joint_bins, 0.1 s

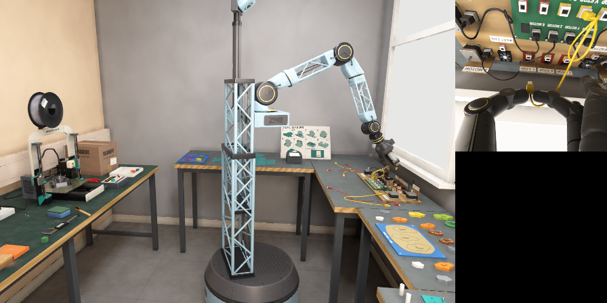R joints 4 59 -11 104 -8 -18 -72, 828 -198 156, 56 -19 -81, 29 96 -3, 6, tips 0 -16 159, 30 102 173, 0 13 161, -30 97 175. Torso joints 739. Base. Camera -506 -1774 635, 19 96 -21, 98 -19 0

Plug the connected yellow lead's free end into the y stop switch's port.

137 139 134 122 120 113 128 0 128 128 128 128 128 128 128 128 128 128 128 128 129 128 128 128
